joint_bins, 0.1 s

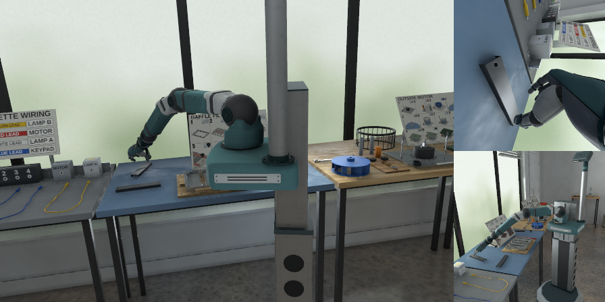R joints 41 81 46 -1 -57, 665 -551 62, 2 -68 -73, 100 2 0, 38, tips 15 10 124, 15 83 126, 6 44 74. Torso joints 767. Base. Camera -77 1069 573, 17 -95 -27, -99 -16 -6

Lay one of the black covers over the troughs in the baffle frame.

128 133 123 128 128 101 128 128 128 128 128 128 128 128 128 128 128 128 128
